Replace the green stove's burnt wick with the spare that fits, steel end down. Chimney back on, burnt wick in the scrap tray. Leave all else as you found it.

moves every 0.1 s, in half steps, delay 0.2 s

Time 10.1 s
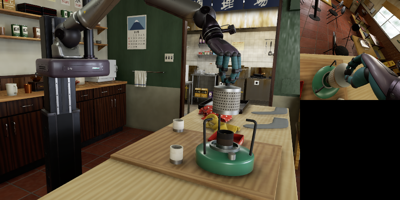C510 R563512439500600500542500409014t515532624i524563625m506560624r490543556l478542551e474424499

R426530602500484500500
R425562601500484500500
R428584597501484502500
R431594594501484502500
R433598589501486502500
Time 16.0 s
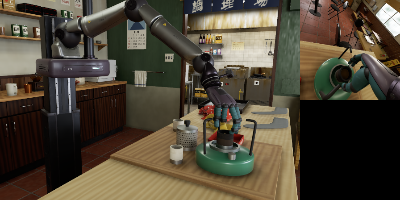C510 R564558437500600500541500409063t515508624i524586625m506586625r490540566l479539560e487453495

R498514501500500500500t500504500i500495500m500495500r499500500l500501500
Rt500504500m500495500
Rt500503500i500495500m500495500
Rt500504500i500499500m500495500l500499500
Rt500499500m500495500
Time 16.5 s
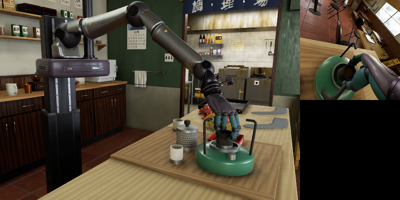C510 R565562437500600500541500409050t515514625i524579625m506578625r490540566l479539560e488456495

Rt500506500i500497500m500498500
Rt501514498i499492499m500495498r501500497l501500498
Rt501523495i499489498m500491497
Rt501522496r500500497l501501497
R496498500t501522495i499488498m500489497r500500497
Rt502522496r500500497l501500497
Rm500489498r500500497l500500498
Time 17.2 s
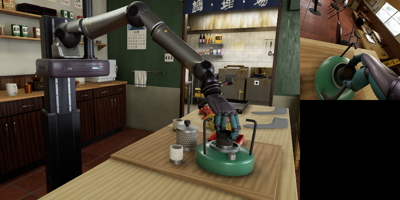C510 R564562437500600500541501409047t515516624i524578625m506578625r490540562l479540557e488456494

hold
Rr500501497l500500498
hold
Rr500501497l500501498
R496494502
R496476502
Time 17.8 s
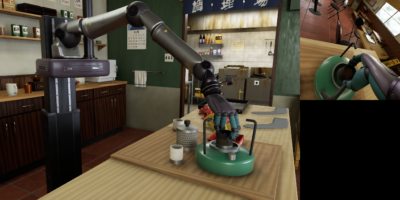C510 R564562437500600500541500409046t515516624i524578625m506577625r490541558l479540553e488456494

R498454501r499501499l500501499
R498434501
R496422502
R496404502
R497386503
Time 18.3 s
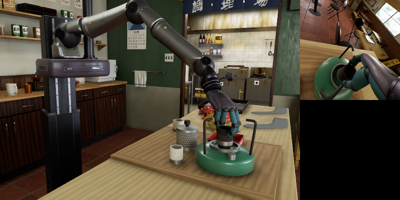C510 R564555437500600500541500409046t515516624i524578625m506577625r490542556l478541551e486450495

R503370518500496500500
R510368539500492500500
R523392577500486500500
R534426607500480500500e486452540
R541464630500476500500
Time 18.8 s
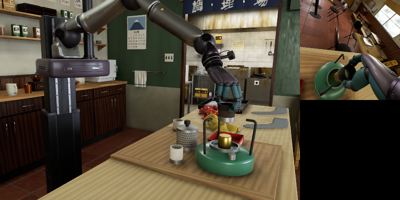C510 R566533440500600500543500410046t515516624i524578625m506577625r490542556l478541551e481435498

R543496640500474500500
R543532634500476500500
R537564625500478500500
R532596608500480500500
R527614591502482499500
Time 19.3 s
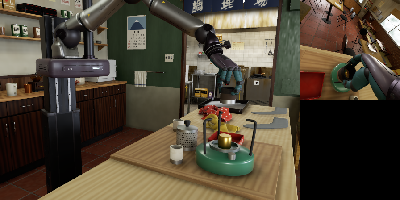C510 R574530464500600500556500417046t515516624i524578625m506577625r490542556l478541551e483434508

R521628578502486499500
R519630568502488499500
R515618557500490500500
R511598543500492500500
R505568528
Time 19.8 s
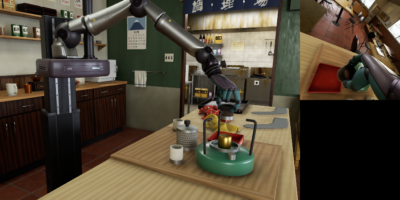C510 R580553481499600501565501424046t515516624i524578625m506577625r490542556l478541551e490449516

R502542514
R499520507499498498500
hold
hold
hold
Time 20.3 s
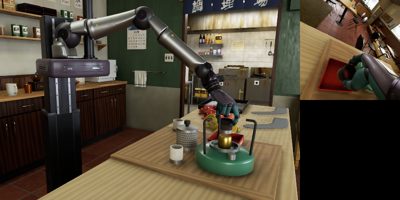C510 R581564486499600500567501426046t515516624i524578625m506577625r490542556l478541551e492457518

hold
R497518499
R497538499
R496554500
R498554501
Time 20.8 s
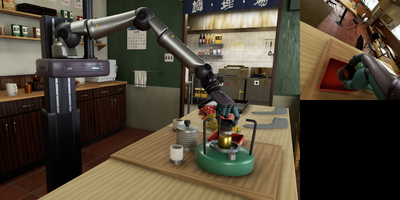C510 R581567486499600500567501426046t515516624i524578625m506577625r490542556l478541551e493459518

R496542502499500498500
R498530501t501517497i499491499m500491498r500501500
Rt500506500i499497500m500497500
Rt500499500i500501500m500501500r500499500
Rt500497500i500503500m500503500r500499500
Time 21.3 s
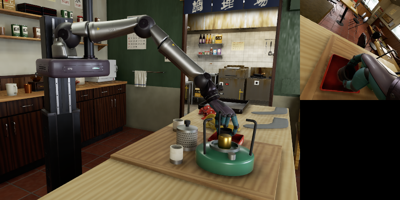C510 R581575486500600500567500426047t515516624i524578625m506578625r490542556l478541551e494466519

Rt500496500i500505500m500505500
Rt500493500i500507500m500507500r500500503l500499501
Rt500495500i500504500m500505500r500499504l501498505
Rt500498500m500502500r500499508l500499504
Rl500499503
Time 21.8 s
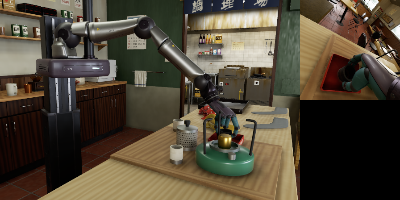C510 R581576486500600500567500426062t515509625i524585625m506585626r490541559l478540553e494466519

R496498500l500500502
Rr500500502
Rl501500502
Rr500500501
Rl500500502
Rl500500502
R498494501
R498478501
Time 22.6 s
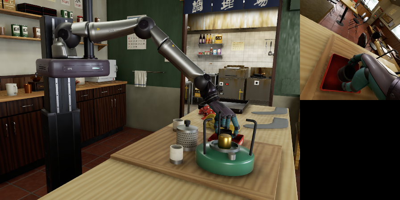C510 R581576486500600500567500426061t515509625i524585625m506585626r490540566l478539559e494466519

R496458502t500497500i499503500m500503500
R492436506e491444495
R482422514500498500500e487426501
R461422536500492500500e480406524
R437432561500486500500
